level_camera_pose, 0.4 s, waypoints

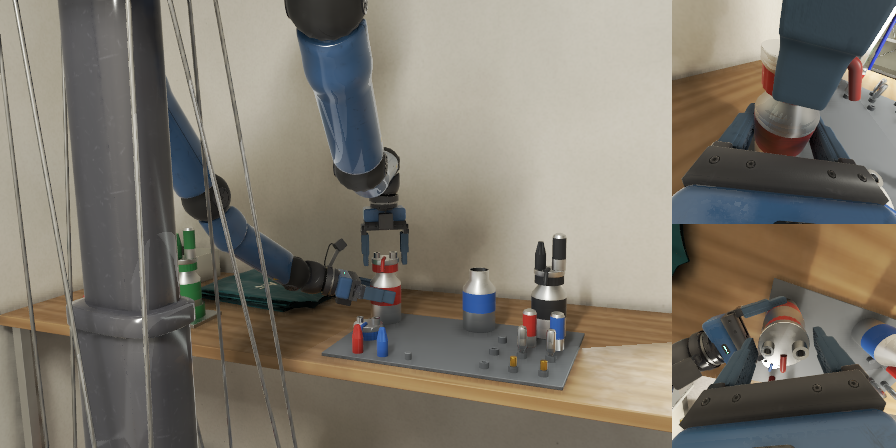R 104 342 1569, 0 100 1, 100 0 3, 78. L 106 423 1571, 96 26 11, 11 0 -99, 71. Base. Camera 1338, 0 16 99, 100 3 0
R526586642500600501600500503078 L526606643596526511511500401071 B500500500

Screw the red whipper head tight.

R526581643500600501590500543078 L527606643596526511511500401060
